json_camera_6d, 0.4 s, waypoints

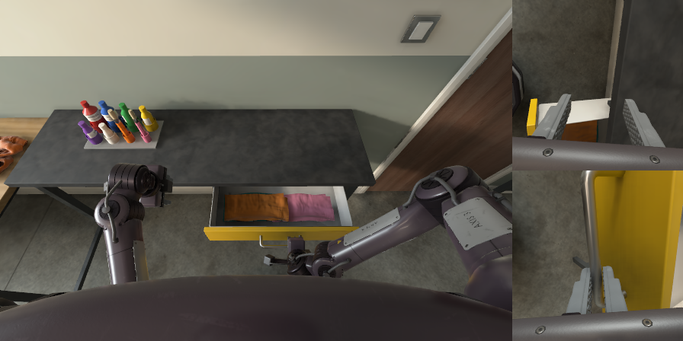R 123 265 783, 0 2 100, -1 -100 2, 12. L -276 64 699, 1 22 98, 0 -98 22, 59. Base. Head 0 57. Camera 1568, 0 -54 -84
{"right": {"position": [0.123, 0.265, 0.783], "rotation": [-1.000, 0.008, 0.003, -0.008, -1.000, 0.015], "gripper": 0.012}, "left": {"position": [-0.276, 0.064, 0.699], "rotation": [-1.000, 0.000, 0.007, 0.001, -0.976, 0.216], "gripper": 0.059}, "base": [0.000, 0.000, 0.000], "head": [0.000, 1.002]}

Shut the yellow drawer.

{"right": {"position": [0.123, 0.155, 0.853], "rotation": [-1.000, 0.001, 0.006, -0.002, -0.987, -0.160], "gripper": 0.008}, "left": {"position": [-0.276, 0.064, 0.699], "rotation": [-1.000, 0.000, 0.007, 0.001, -0.977, 0.215], "gripper": 0.060}, "base": [0.000, 0.000, 0.000], "head": [0.001, 1.001]}
